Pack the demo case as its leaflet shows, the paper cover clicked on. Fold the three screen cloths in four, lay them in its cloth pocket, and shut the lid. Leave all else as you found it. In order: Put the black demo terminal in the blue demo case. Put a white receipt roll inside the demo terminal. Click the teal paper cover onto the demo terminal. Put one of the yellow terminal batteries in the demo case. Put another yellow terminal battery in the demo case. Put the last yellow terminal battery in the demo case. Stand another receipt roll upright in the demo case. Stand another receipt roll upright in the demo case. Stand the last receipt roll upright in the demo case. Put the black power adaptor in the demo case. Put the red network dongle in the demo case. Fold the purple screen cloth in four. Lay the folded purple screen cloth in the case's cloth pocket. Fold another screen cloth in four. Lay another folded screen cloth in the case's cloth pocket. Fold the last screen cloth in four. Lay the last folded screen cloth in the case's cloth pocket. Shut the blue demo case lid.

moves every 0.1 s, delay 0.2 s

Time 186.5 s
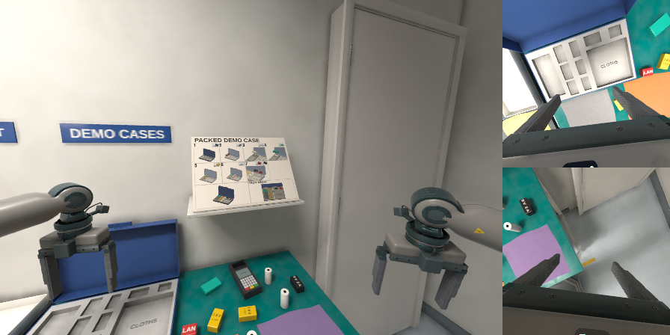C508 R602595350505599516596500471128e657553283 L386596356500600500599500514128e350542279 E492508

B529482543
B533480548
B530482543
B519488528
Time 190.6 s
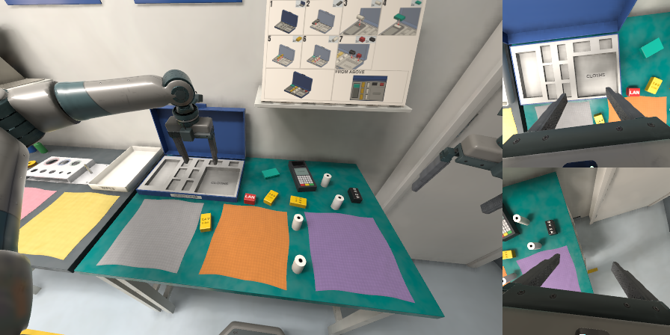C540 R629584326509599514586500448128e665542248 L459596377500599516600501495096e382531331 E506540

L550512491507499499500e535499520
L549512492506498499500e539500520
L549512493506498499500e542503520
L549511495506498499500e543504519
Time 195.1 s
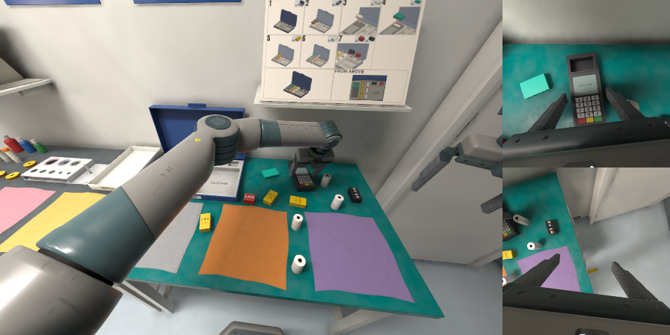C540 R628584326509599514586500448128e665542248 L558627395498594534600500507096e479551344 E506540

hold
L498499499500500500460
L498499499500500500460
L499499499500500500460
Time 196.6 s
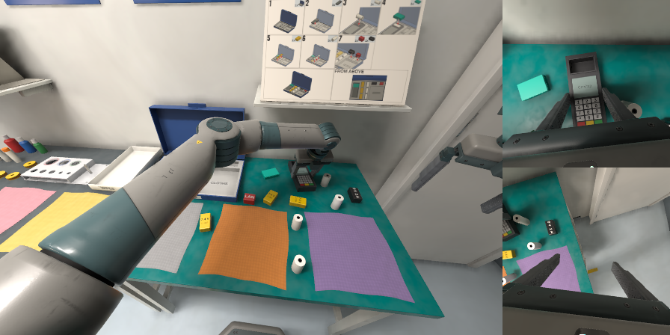C540 R628584326509599514586500448128e665542248 L557627395498594534600500507078e479551343 E506540

L499482493
L500483490e500488499
L500484483
L500484476
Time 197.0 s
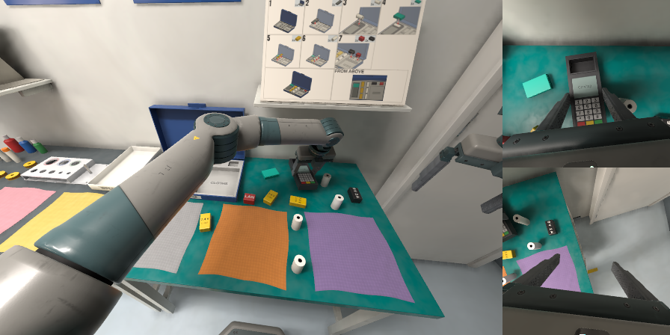C540 R628584326509599514586500448128e665542248 L558622393498594534600500507078e478547344 E506540

L501483469
L500483467
L496484469
L490486473
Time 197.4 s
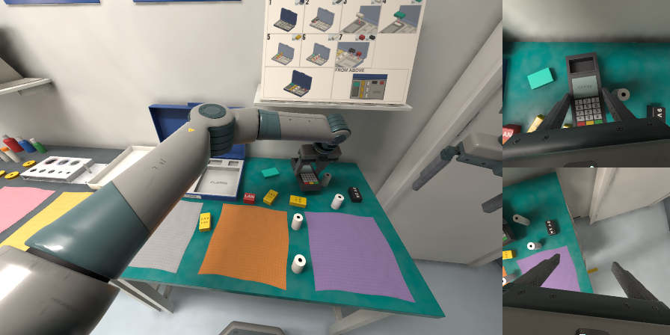C540 R628583326509599514586500448128e665542248 L558616384498594534600500507078e476542344 E506540

L477490481500501500500e479489506
L464492490
L452495498500502500500
R498499499 L445497503499502500500
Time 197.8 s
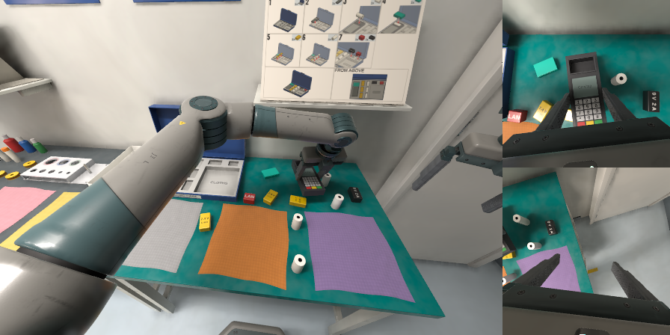C540 R628584326509599514586500448128e665542248 L553613376498594535600500506078e468538346 E506540

L442498505499502500500e445497508
L441498506e444496505
L441498506500502501500e445498503
L441498506500502501500e444499500
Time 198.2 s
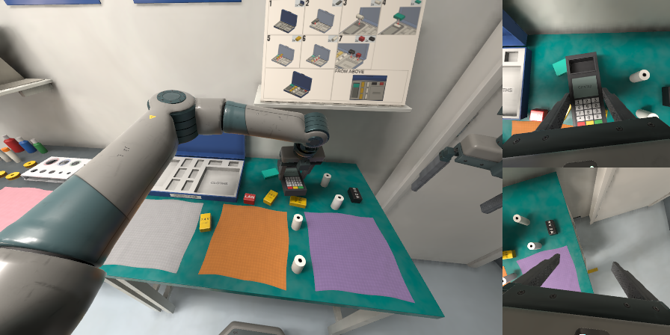C540 R628584326509599514586500448128e665542248 L534612377500594534600499503078e448537350 E506540

L441498506500502501500e443498497
L441498505500502500500e444499494
L441497505500502500500e445501492
L441498505e445501489
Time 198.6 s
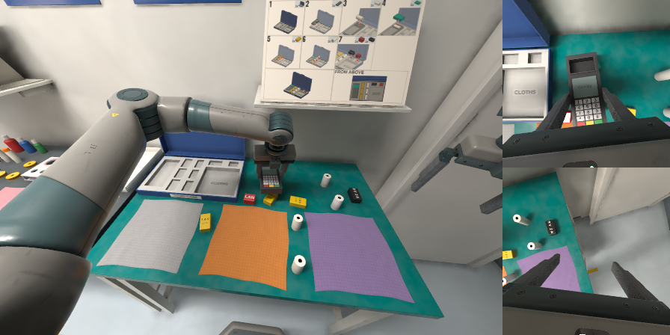C540 R628584326509599514586500448128e665542248 L511612380500594534600499500078e426536349 E506540

L442498506500502500500e448502487
L442498506e449501484
L442497505500502501500e447501481
L441498505500502501500e450501479
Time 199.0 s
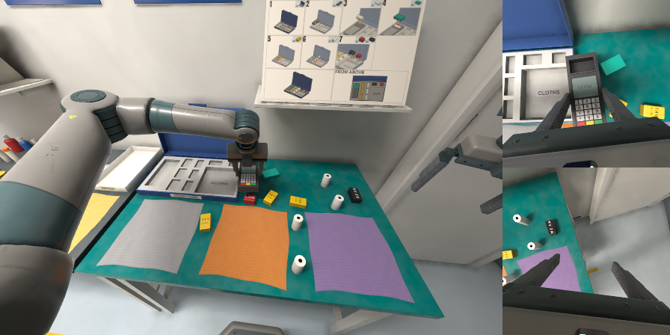C540 R628584326509599514586500448128e665542247 L493612382501594534600499498078e406537344 E506540

L441498505500502500500e452503477
L442498506500502500500e453503475
L442497506e454504473
L442497506500501500500e456503471
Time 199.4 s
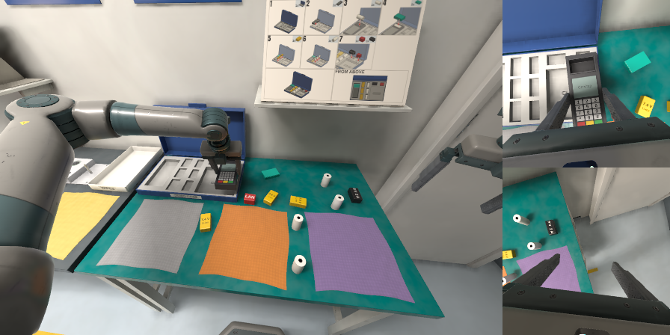C540 R629584326509599514586500448128e665542247 L471612384502594534600500495078e387537335 E506540

L441497505500502501500
L442498505
L442498505500502500500
L443499506
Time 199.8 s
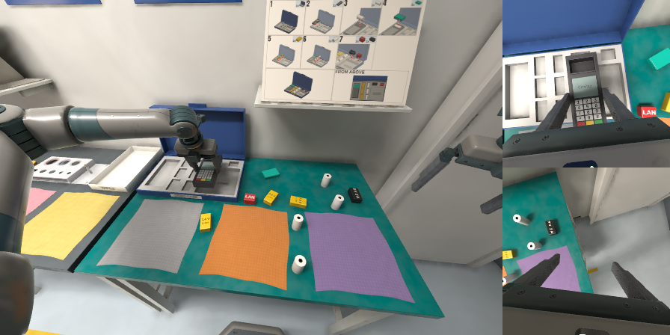C540 R629584326509599514586500448128e666542247 L450611387503594534600500493078e371539324 E506540

L445499507501502500500e470506470
L449499507e476504474
L453499507e481503478
L457500508e485504482
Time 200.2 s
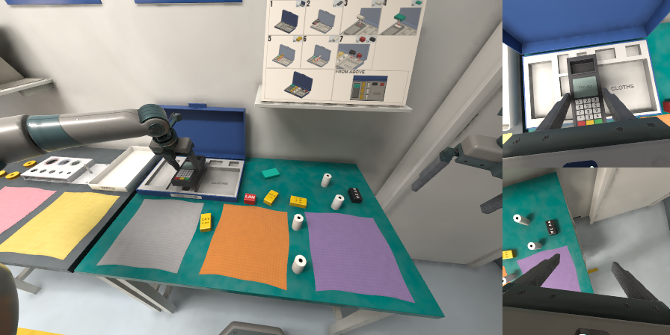C540 R629584326509599514586500448128e666542248 L430612390504594534600499490078e360541313 E506540

L462501509e488504485
L466502509e492505490
L468503509e494503492
L468503510
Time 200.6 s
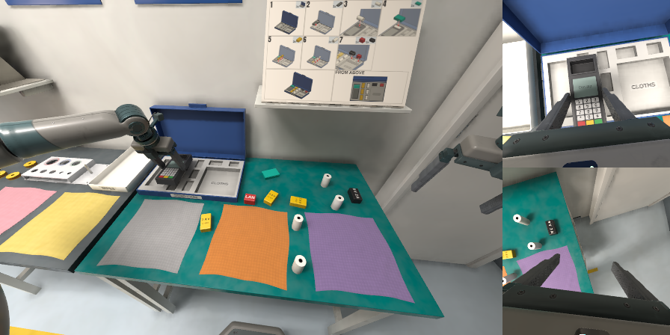C540 R629584326509599514586500448128e666542248 L415613393504594534599500490078e355543307 E506540

L469503510
L472503509
L481506505
L489509502
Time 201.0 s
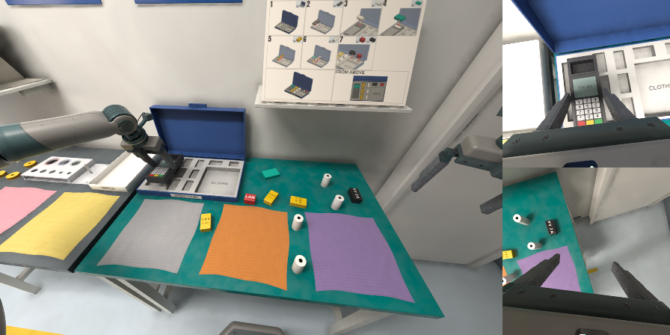C540 R629584326509599514586500448128e666542248 L404614397504594534599500490078e352544304 E506540

L496507500
L499504499
hold
hold
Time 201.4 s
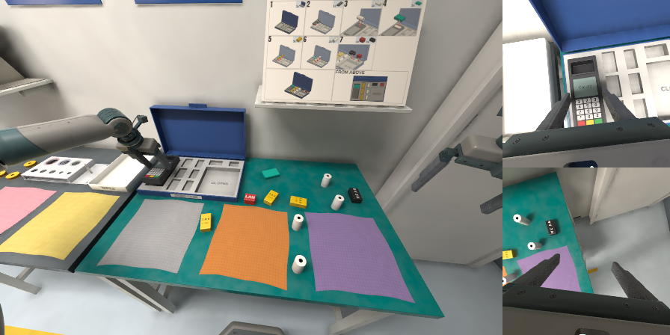C540 R629584327509599514586500448128e666542248 L400618398504594534599500490078e352546303 E506540

L500498499500501500500
hold
hold
hold
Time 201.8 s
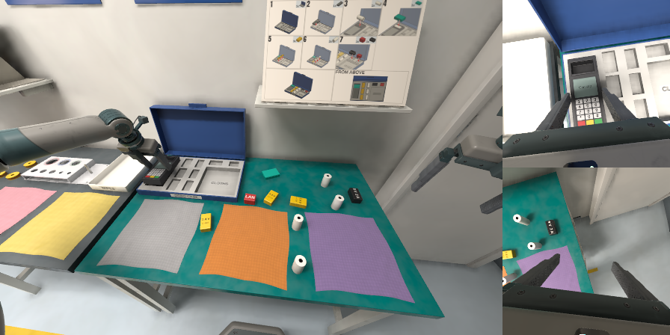C540 R629584327509599514586500448128e666542248 L400618398504594534599500489078e352546303 E506540

L500499499
L500501500
L500503500
L500503500
L500503499
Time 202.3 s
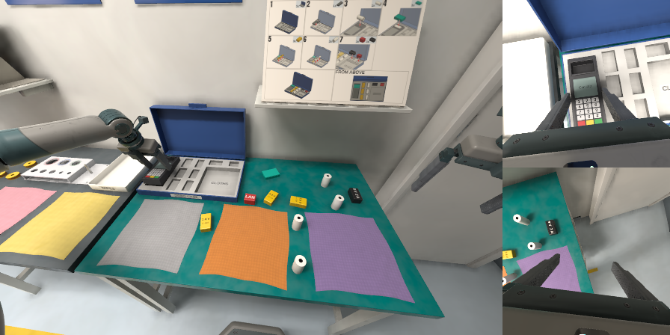C540 R629584327509599514586500448128e666542248 L400618399504594534599500489078e352546304 E506540

L500503499
L500503498
L500502498
L500502498
